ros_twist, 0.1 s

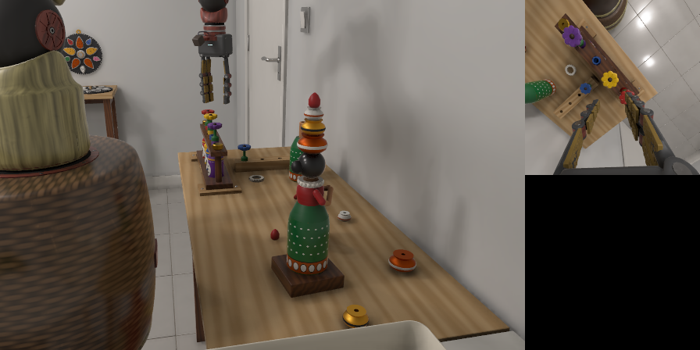R 382 636 217, 1 0 -100, -78 62 -1, 52. Camera 238 -721 450, 19 92 -34, 98 -20 1

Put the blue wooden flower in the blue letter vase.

twist: {linear: {x: 0.173, y: -0.144, z: -0.084}, angular: {x: -0.04, y: 0.02, z: 1.12}}
gripper: {position: 0.058}
